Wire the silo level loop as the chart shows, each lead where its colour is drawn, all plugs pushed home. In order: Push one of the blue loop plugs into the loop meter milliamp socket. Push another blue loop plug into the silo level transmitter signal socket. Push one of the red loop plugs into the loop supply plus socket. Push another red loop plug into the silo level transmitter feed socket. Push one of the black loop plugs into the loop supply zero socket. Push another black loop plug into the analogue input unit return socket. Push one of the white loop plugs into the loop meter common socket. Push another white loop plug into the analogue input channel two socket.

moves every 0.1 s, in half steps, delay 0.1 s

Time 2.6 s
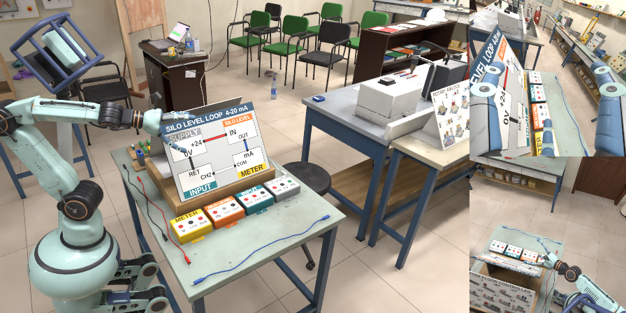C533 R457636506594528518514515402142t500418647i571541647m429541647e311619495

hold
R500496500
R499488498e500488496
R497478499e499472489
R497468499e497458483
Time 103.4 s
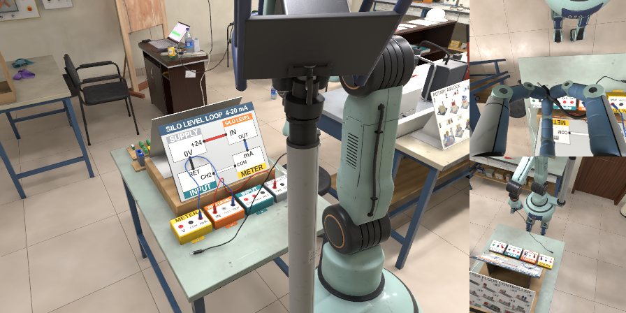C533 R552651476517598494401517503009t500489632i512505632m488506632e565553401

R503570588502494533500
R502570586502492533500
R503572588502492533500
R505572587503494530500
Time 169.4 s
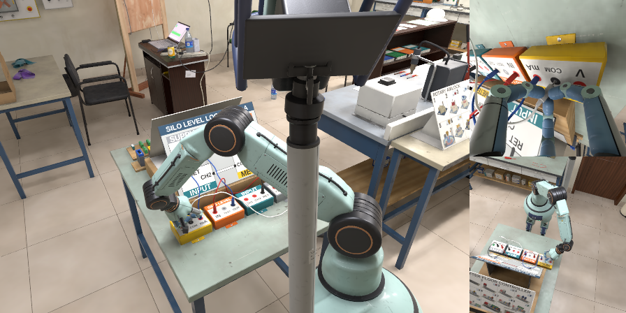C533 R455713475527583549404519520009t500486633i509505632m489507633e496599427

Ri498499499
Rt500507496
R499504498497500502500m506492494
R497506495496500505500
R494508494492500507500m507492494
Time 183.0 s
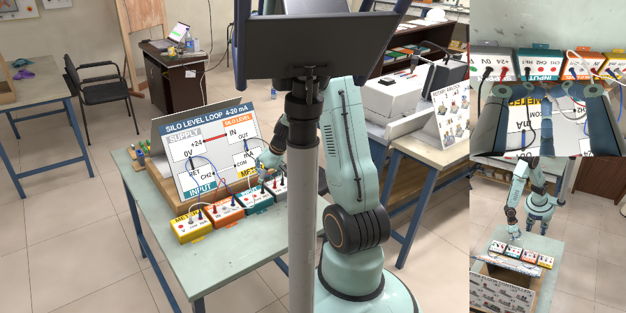C533 R521690502467592519406469488010t500488632i513505632m488504632e555565437

R476556543498514533500
R484556537499512526500t500501500
R490554524498508517500
R494544510499504510500t500503498i493498497m506499497
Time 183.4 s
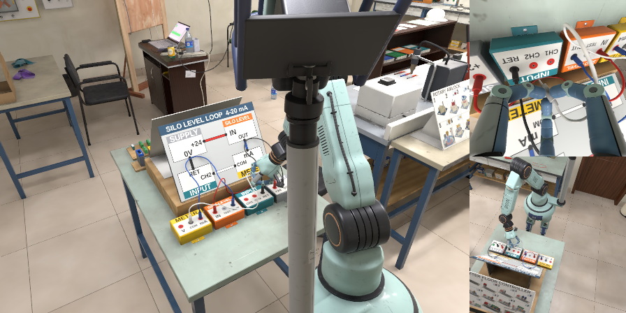C533 R515702511449583520415448498010t500488632i512505632m488505632e555575453

R499532503
R502518499
Rt500502499m507498497
hold
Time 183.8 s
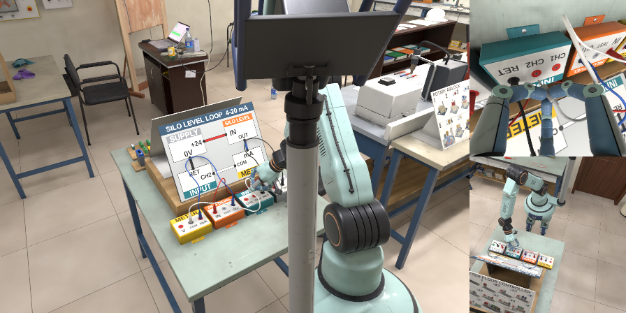C533 R514709512446581521417444500008t500490631i512505633m488505632e554581459

R500500500
Ri493498496m507498496
Rt500501500i492498496
hold
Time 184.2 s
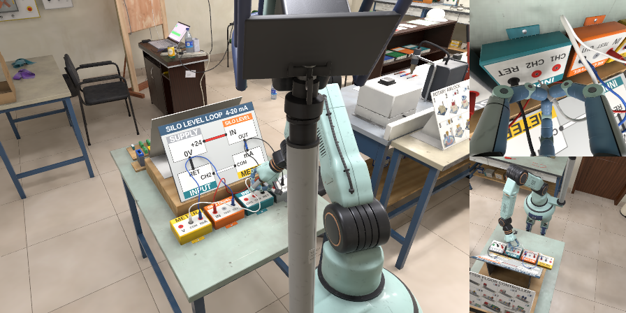C533 R514710512446581521417444500008t500490631i512504633m488505633e554581459

hold
R502502499494500501500t500502500
R503506498489500501500
R503508498487500501500i492498495
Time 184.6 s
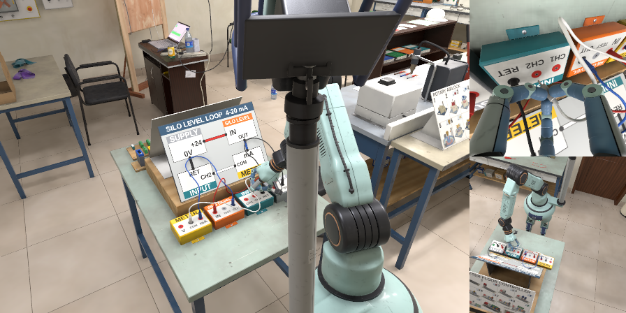C533 R514710512446581520417444500007t500490631i512504633m488505633e554581460

R503506496487500501500m508497495
R503506496491500500500
R500506500
R497506504
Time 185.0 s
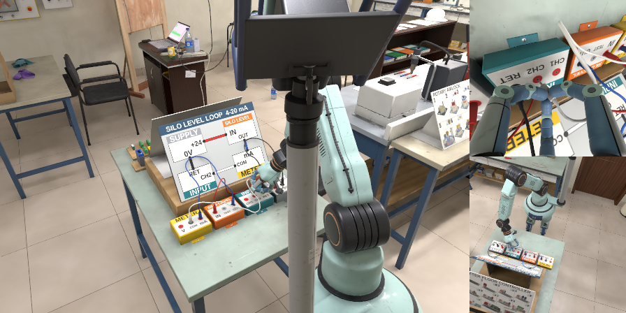C533 R515711511445583512417444506007t500491631i512504634m488505633e555583462

R497506504
R498506501
R500506500501500497500
R502504499
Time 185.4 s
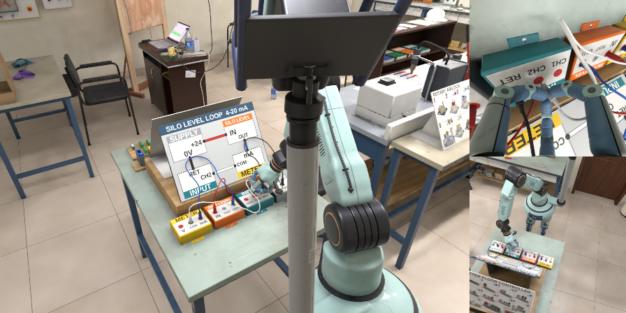C533 R515712512445583512417444506007t500491631i512505634m488505633e555584463

hold
hold
hold
hold
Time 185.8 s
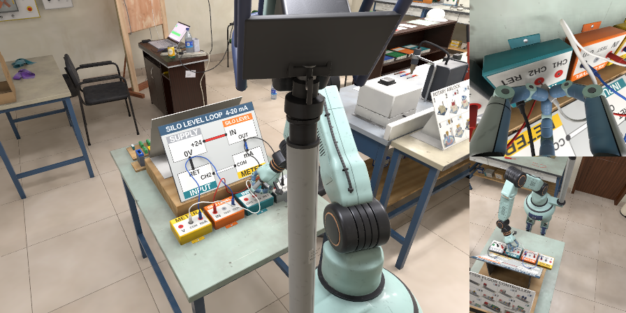C533 R515713512446583512417445506007t500492630i512505634m488505633e554584462

R502504499498500497500t500502499i490496494m510496494
R504506500499500494500i489496493m511496493
R504508500500500491500t500502499i489495493
R506508499498500488500t500502499
